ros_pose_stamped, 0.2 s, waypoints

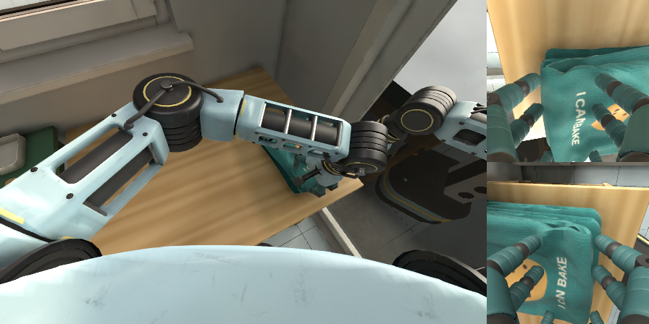R 408 -283 107, 17 17 -97, -84 -49 -23, 53, tips 19 -35 131, 19 34 131, -19 35 131, -19 -35 131. L 338 -173 105, 23 7 -97, 84 49 23, 54, tips 19 35 131, 19 -35 131, -19 -35 131, -19 35 131. Base. Camera 118 -1 580, 47 2 -88, 3 -100 0
right_pose: {position: {x: 0.4084, y: -0.2832, z: 0.1071}, orientation: {x: -0.863, y: 0.491, z: -0.034, w: 0.115}}
right_gripper: {position: 0.0530}
right_thumb: {thumb_x: 0.0187, thumb_y: -0.0349, thumb_z: 0.1309}
right_index: {index_x: 0.0186, index_y: 0.0344, index_z: 0.1310}
right_middle: {middle_x: -0.0186, middle_y: 0.0349, middle_z: 0.1308}
right_ring: {ring_x: -0.0186, ring_y: -0.0353, ring_z: 0.1308}
left_pose: {position: {x: 0.3385, y: -0.1728, z: 0.1046}, orientation: {x: 0.499, y: 0.858, z: 0.087, w: 0.082}}
left_gripper: {position: 0.0535}
left_thumb: {thumb_x: 0.0189, thumb_y: 0.0349, thumb_z: 0.1310}
left_index: {index_x: 0.0186, index_y: -0.0348, index_z: 0.1311}
left_middle: {middle_x: -0.0186, middle_y: -0.0351, middle_z: 0.1308}
left_ring: {ring_x: -0.0186, ring_y: 0.0348, ring_z: 0.1309}
base: {forward: 0.0000, left: 0.0000, turn_left: 0.000}

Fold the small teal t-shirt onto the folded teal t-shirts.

right_pose: {position: {x: 0.4033, y: -0.2864, z: 0.1083}, orientation: {x: -0.861, y: 0.495, z: -0.031, w: 0.109}}
right_gripper: {position: 0.0525}
right_thumb: {thumb_x: 0.0186, thumb_y: -0.0340, thumb_z: 0.1311}
right_index: {index_x: 0.0186, index_y: 0.0347, index_z: 0.1315}
right_middle: {middle_x: -0.0186, middle_y: 0.0351, middle_z: 0.1309}
right_ring: {ring_x: -0.0186, ring_y: -0.0342, ring_z: 0.1309}
left_pose: {position: {x: 0.3343, y: -0.1750, z: 0.1059}, orientation: {x: 0.499, y: 0.859, z: 0.079, w: 0.076}}
left_gripper: {position: 0.0525}
left_thumb: {thumb_x: 0.0189, thumb_y: 0.0347, thumb_z: 0.1310}
left_index: {index_x: 0.0186, index_y: -0.0349, index_z: 0.1309}
left_middle: {middle_x: -0.0186, middle_y: -0.0347, middle_z: 0.1308}
left_ring: {ring_x: -0.0186, ring_y: 0.0348, ring_z: 0.1311}
base: {forward: -0.0001, left: 0.0000, turn_left: 0.000}
